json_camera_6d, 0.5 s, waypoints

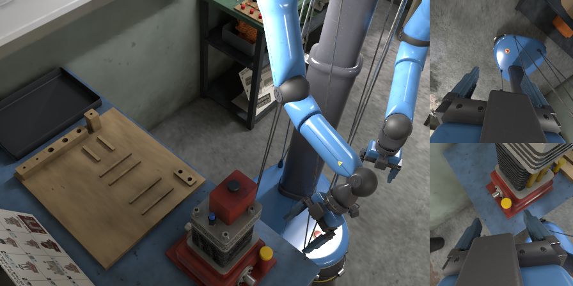R 226 243 1188, -62 65 44, -38 -73 57, 94. L 508 95 1411, -2 63 78, -94 -29 20, 94. Base. Camera 2040, 2 -63 -78
{"right": {"position": [0.226, 0.243, 1.188], "rotation": [-0.691, -0.184, -0.699, -0.377, -0.734, 0.566], "gripper": 0.094}, "left": {"position": [0.508, 0.095, 1.411], "rotation": [-0.352, 0.723, -0.595, -0.936, -0.287, 0.205], "gripper": 0.094}, "base": [0.000, 0.000, 0.000]}

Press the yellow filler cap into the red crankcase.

{"done": true}
